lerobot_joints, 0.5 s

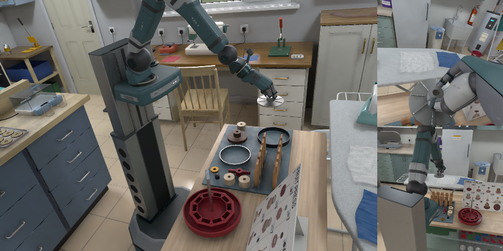R joints -10 26 117 -8 42, 628 137 1158, 18 44 -88, 93 -37 0, 14, tips 15 26 124, 15 66 125, 7 45 62. Torso joints 821. Base. Camera 1039 -834 1699, -57 63 -53, 79 59 -14
{"j1.pos": -10.2, "j2.pos": 26.0, "j3.pos": 116.5, "j4.pos": -7.8, "j5.pos": 41.8, "grip.pos": 14, "thumb_x.pos": 14.7, "thumb_y.pos": 26.4, "thumb_z.pos": 124.0, "index_x.pos": 14.9, "index_y.pos": 65.7, "index_z.pos": 125.3, "middle_x.pos": 6.6, "middle_y.pos": 44.8, "middle_z.pos": 62.3, "t1.pos": 821.4, "forward.pos": 0.0, "left.pos": 0.0, "turn_left.pos": 0.0}

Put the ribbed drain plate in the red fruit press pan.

{"j1.pos": 5.0, "j2.pos": 28.8, "j3.pos": 120.1, "j4.pos": -14.1, "j5.pos": 41.4, "grip.pos": 0, "thumb_x.pos": 17.7, "thumb_y.pos": 41.4, "thumb_z.pos": 120.0, "index_x.pos": 17.1, "index_y.pos": 50.9, "index_z.pos": 121.1, "middle_x.pos": 6.6, "middle_y.pos": 44.8, "middle_z.pos": 62.3, "t1.pos": 821.4, "forward.pos": -0.1, "left.pos": 0.0, "turn_left.pos": 0.0}
